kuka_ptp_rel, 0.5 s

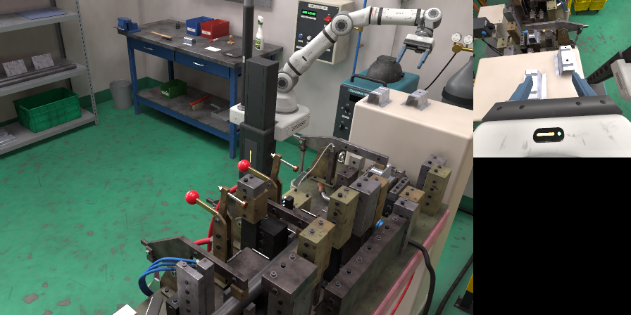R joints 72 33 53 -44 106 -79, 89 -588 1388, -71 1 -70, 2 100 0, 80. Torso joints 602. Base. Camera -1684 -1162 1933, 66 56 -51, 66 -75 2

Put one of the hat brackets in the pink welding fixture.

PTP_REL {A1 0.07, A2 -0.04, A3 0.05, A4 0.02, A5 -0.06, A6 -0.04}
SET_base({forward 22.9, left -0.1, turn_left 0.14})
